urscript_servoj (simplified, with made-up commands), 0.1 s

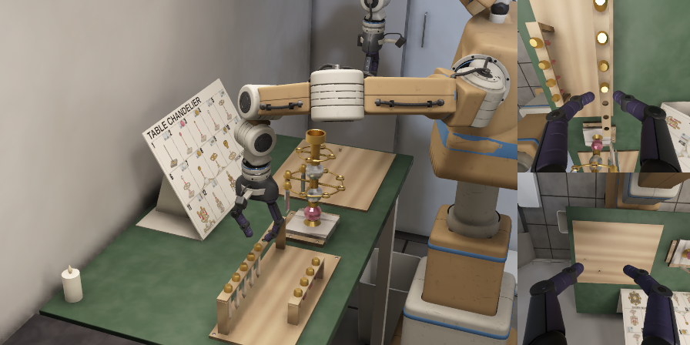R joints 133 33 -122 120 -67 27 82, 340 -249 264, 0 0 -100, -1 100 0, 60, tips 0 -39 146, 0 38 147. L joints 106 47 -124 87 -66 15 -51, 417 392 128, 0 -7 -100, 100 -1 0, 27, tips 0 22 146, 0 -22 147. Torso joints 599. Base. Camera -62 1595 934, 33 -83 -45, -93 -37 0
right: servoj([2.3271, 0.5693, -2.1310, 2.0917, -1.1657, 0.4779, 1.4346])
right: rq_move(133)
right: set_thumb([0.000, -0.039, 0.146])
right: set_index([0.000, 0.038, 0.147])
left: servoj([1.8562, 0.8282, -2.1649, 1.5161, -1.1525, 0.2620, -0.8947])
left: rq_move(200)
left: set_thumb([0.000, 0.022, 0.146])
left: set_index([0.000, -0.022, 0.147])
set_torso([0.599])
set_base([0.000, 0.000, 0.0000])

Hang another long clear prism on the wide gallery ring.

right: rq_move(132)
right: set_thumb([0.000, -0.040, 0.146])
left: servoj([1.8558, 0.8254, -2.1622, 1.5199, -1.1532, 0.2605, -0.8888])
set_base([0.000, 0.000, -0.0001])
